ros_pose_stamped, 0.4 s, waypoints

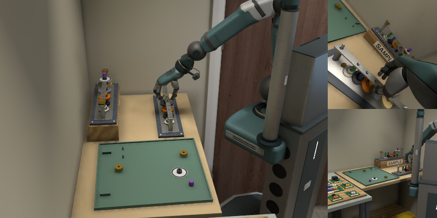R 371 282 886, 10 -8 -99, 63 78 0, 30, tips 15 24 125, 24 69 126, 6 69 126. Base. Camera -689 1231 1641, 65 -57 -49, -66 -75 0
pose: {position: {x: 0.3707, y: 0.2820, z: 0.8862}, orientation: {x: 0.333, y: 0.941, z: -0.022, w: 0.062}}
gripper: {position: 0.0297}
thumb: {thumb_x: 0.0147, thumb_y: 0.0244, thumb_z: 0.1248}
index: {index_x: 0.0242, index_y: 0.0689, index_z: 0.1255}
middle: {middle_x: 0.0060, middle_y: 0.0693, middle_z: 0.1255}
base: {forward: 0.0000, left: 0.0000, turn_left: 0.000}

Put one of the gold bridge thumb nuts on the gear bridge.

pose: {position: {x: 0.3471, y: 0.3345, z: 0.9015}, orientation: {x: 0.287, y: 0.956, z: -0.015, w: 0.053}}
gripper: {position: 0.0357}
thumb: {thumb_x: 0.0147, thumb_y: 0.0217, thumb_z: 0.1248}
index: {index_x: 0.0242, index_y: 0.0723, index_z: 0.1255}
middle: {middle_x: 0.0060, middle_y: 0.0727, middle_z: 0.1256}
